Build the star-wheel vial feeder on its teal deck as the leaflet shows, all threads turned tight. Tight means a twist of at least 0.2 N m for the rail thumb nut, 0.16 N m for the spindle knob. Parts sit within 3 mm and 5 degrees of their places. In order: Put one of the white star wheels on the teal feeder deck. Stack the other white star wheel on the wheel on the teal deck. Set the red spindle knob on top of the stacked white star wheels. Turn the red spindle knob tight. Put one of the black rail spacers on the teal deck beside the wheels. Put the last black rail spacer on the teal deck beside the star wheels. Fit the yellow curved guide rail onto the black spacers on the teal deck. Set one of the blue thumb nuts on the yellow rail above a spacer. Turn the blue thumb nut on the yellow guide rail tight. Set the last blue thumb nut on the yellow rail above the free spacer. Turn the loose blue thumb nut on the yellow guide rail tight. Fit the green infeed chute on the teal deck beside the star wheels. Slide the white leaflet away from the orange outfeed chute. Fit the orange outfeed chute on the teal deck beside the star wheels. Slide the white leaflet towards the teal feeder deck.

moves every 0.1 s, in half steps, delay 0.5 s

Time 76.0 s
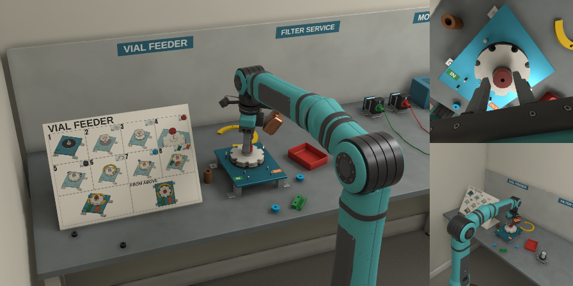C531 R533723612500600500516500599042

R404496357540430498500
R399496360533428490500
R395498362523424480500
R389498368517424470500
R382498371514422464500
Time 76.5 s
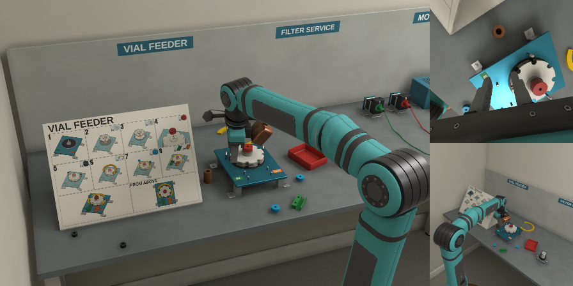C531 R520721591497598519490481598034

R376498378513422462500
R370498384513422463500
R366498390512422461500
R361502397510422460500
R358510400510424462500
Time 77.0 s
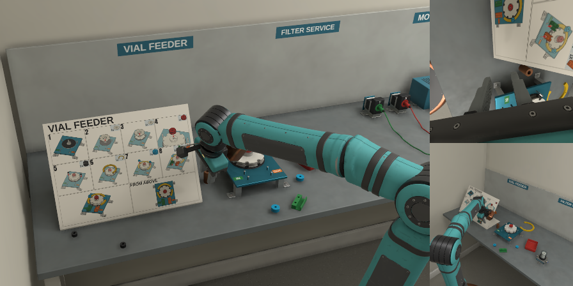C531 R500721564491593536444465575034

R361524405509428465500
R371550413508434473500
R387576424507442479500
R416592445508452488500
R444594464506462492500
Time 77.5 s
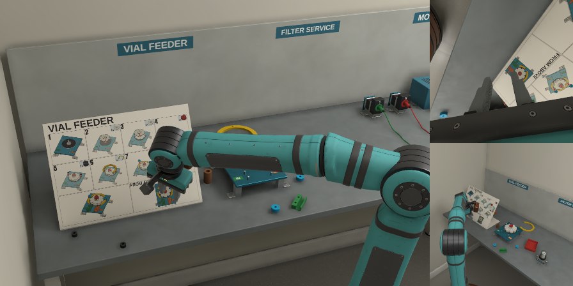C531 R475720542495591541407480532034

R470580483504474498500
R487562492502482500500
R495538497
hold
hold
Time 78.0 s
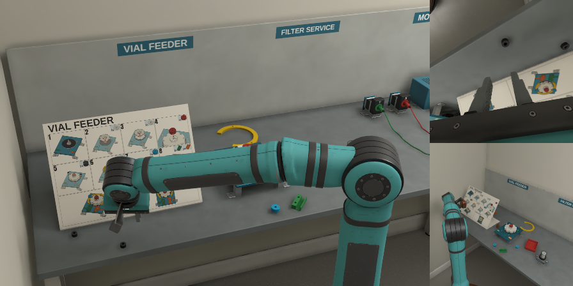C531 R450731526494589545401499489034

hold
hold
hold
hold
R503498503
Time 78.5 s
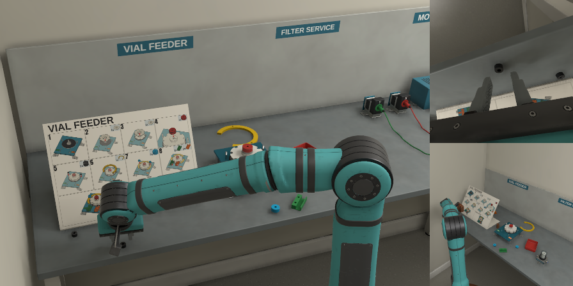C531 R446743523489588546403500476034

R505498505
hold
hold
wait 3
R502502500
R502506499
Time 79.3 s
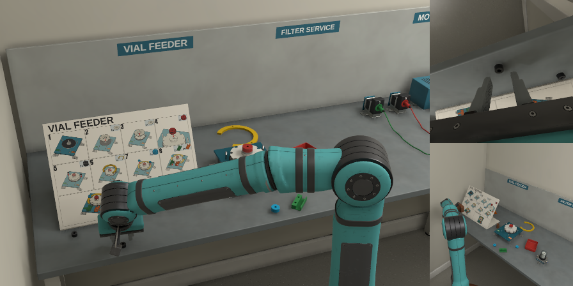C531 R446743524489588545403500476034

R502510499
R502512499
R502512500
R502512500
R502510500
R504508501
hold
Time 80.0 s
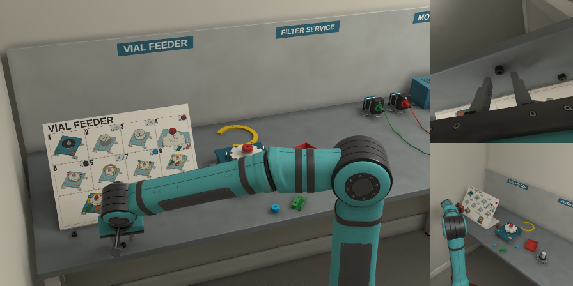C531 R446744524489588545403500476034

hold
R502498500
R502498500500500500466
hold
hold
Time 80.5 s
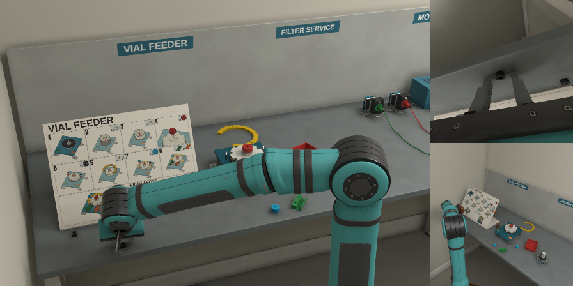C531 R446747524489588545403500476034

hold
hold
hold
R502480500
R503460503500502500500
R515428514501506502500
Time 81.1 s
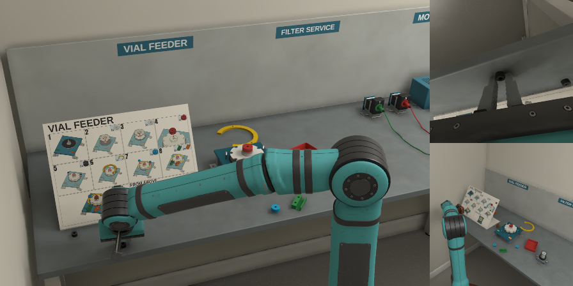C531 R446747524489588546403500476015

R532406530501512502500
R559400557501520504500
R583406581501526504500
R605426603503532507500
R614446614505534507500
R620464620505538509500
R623476622506540506500
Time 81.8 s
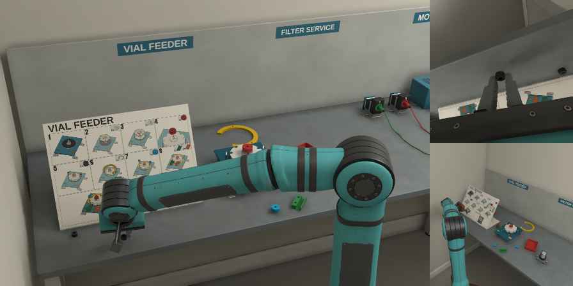C531 R448739525490588546402500479015

R625482624504542506500
R627484625504544504500
R627486624502544502500
R629486623502546500500
R627488621502546500500
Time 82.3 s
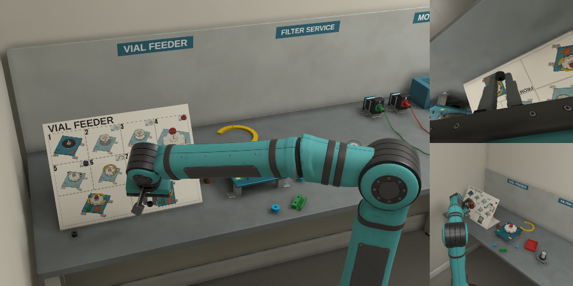C531 R466725544495587549400495499015

R626488622501546498500
R626488621499546498500
R627488620498546496500
R627486620497544495500
R627486618496542493500
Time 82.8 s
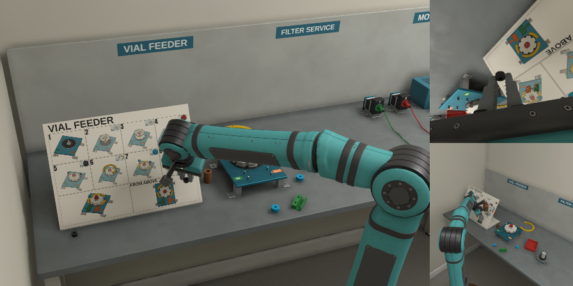C531 R490722568506587549404492527015

R626488618494540494500
R624490619494536495500
R622494614493534495500
R615502609495528494500
R598516594496524496500
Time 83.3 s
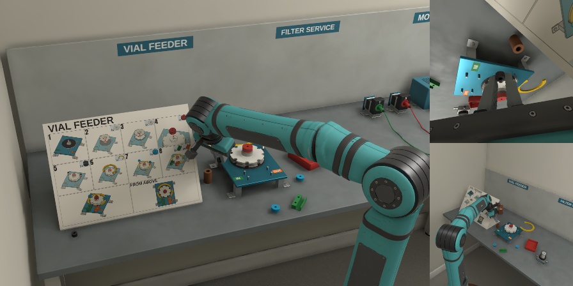C531 R515720592522587544417493555015

R579530574497518497500
R551538548
R528538525501506498500
R511528509
R504514501501502498500
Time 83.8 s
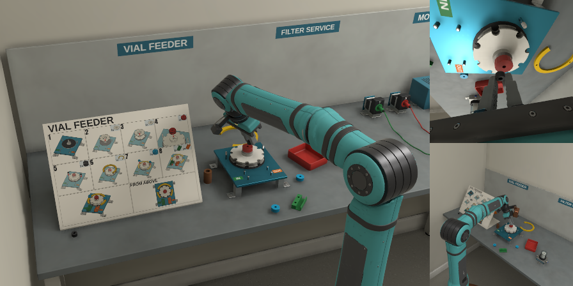C531 R538718615534588533433498574015

hold
hold
R500498497
hold
hold
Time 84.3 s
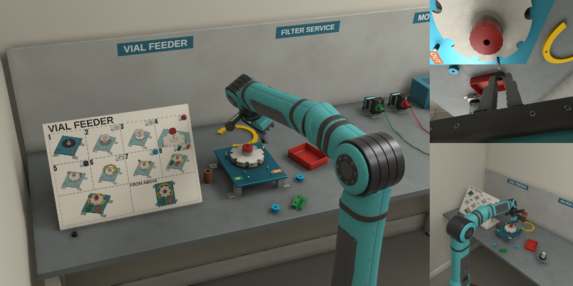C531 R549725625537588529439500579015

hold
R499498494
hold
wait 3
R500498497
R500500497
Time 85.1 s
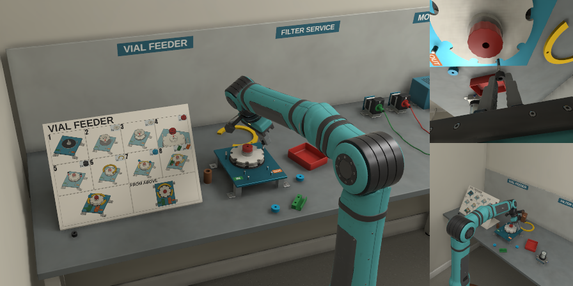C531 R549726625538588528440500580015

R500504497
R501508498
R501510498
R501512498
R500512497
R500512497
R500510497
R501510498
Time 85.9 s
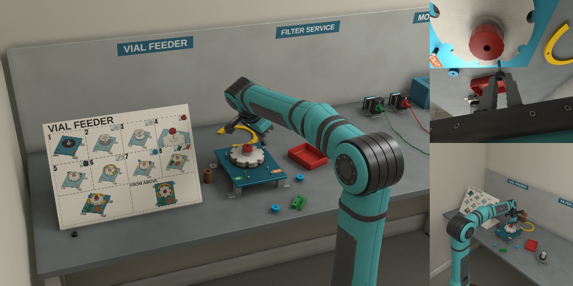C531 R549726625538588528440500580015

R501512498
R501512498
R500512497
R500512497
R500512497
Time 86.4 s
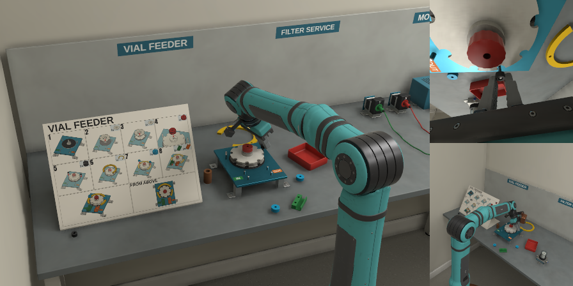C531 R549729625538588528440500580015

R501512498
R501510498
hold
hold
hold
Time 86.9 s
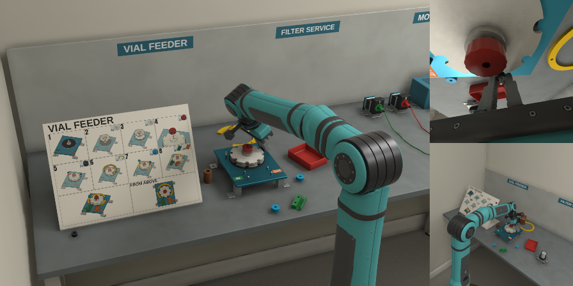C531 R549732625538588528440500580015

R500498497499500502510
R500498497499500502508
hold
hold
hold
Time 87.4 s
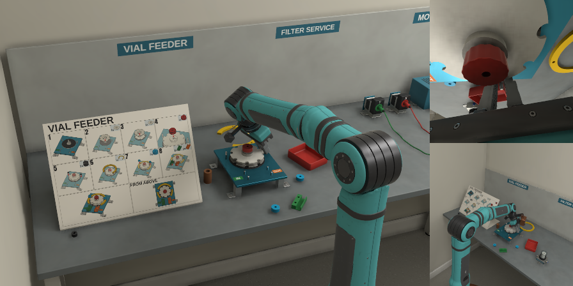C531 R549734625538588529440500580015

hold
R502480497
R501458496
R494426491501496498500
R480406480503494500511
R452406454503486500500
R422420424503482502500
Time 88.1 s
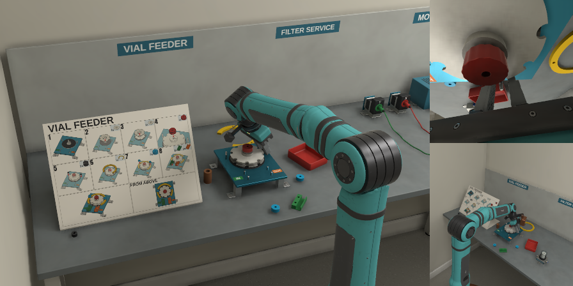C531 R548734625537589528440500580023

R397446399503476503500
R381470383506472502500
R374486377507468504500
R370494375507464504500
R367498375505462506500
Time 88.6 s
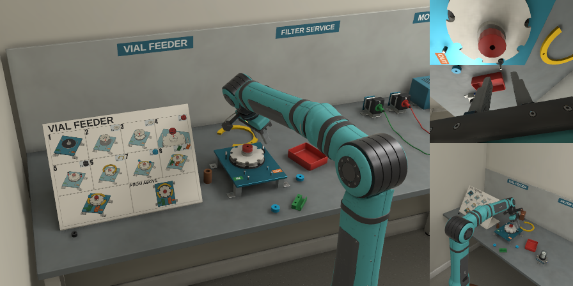C531 R545720622536588530436500577034

R365500378505460506500
R364500380504458505500
R360500383503456505500
R355500387502454503500
R352500390499454503500
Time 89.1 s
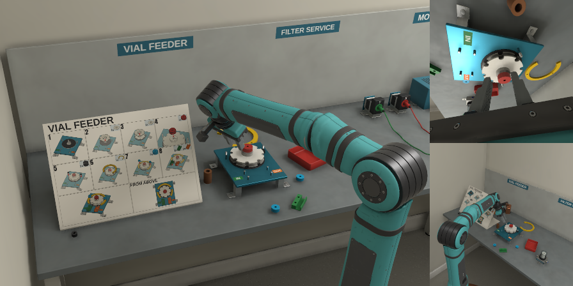C531 R521715599528587541422495563034

R348500395498454501500
R345500400498454501500
R341500404500454500500
R338500409500454500500
R337500413500454498500
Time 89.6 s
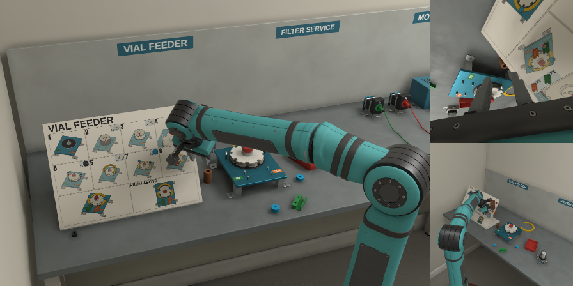C531 R494715577513586549408492538034

R334502418498454498500
R334506420498456496500
R333512422496458494500
R337528424496462494500
R342546427497464494500
